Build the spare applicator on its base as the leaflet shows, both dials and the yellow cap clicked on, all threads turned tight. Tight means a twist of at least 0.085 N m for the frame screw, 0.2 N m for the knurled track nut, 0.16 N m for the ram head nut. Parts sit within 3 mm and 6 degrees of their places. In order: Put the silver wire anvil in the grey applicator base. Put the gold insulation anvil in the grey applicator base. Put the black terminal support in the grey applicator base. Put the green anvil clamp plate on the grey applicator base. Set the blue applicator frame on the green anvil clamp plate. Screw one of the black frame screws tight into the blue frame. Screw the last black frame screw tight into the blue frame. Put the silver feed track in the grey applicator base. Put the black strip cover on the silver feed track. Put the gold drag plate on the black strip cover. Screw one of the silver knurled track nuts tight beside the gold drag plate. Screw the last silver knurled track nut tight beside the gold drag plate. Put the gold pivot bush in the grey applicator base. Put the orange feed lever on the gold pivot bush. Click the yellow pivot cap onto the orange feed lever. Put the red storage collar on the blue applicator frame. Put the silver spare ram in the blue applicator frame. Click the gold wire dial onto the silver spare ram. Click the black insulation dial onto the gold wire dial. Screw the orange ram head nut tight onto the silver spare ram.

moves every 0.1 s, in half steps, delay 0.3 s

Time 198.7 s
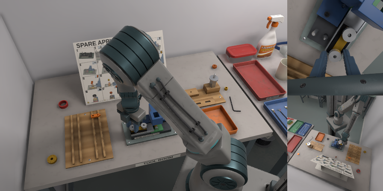C546 R482707396500600500589500454031e492575348

R500498500500386500500
R500500500499386498500
R500500500500386500500
R500500500500386500500
R502498499500386500500
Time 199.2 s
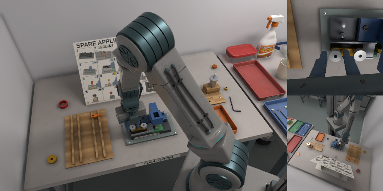C546 R481707396500600500585500552031e499573354

R500500500500384500500
R501500502500386500500
R503500501500386500500
R502500499500386500500
R500500500500386500500
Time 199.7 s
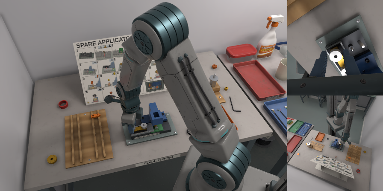C546 R481707396500600501498499600031e507571361

R500500500500386500500
R500500500500386500500
R500500500500386500500e523502519
R500500500500386500500
R500500500500386500500
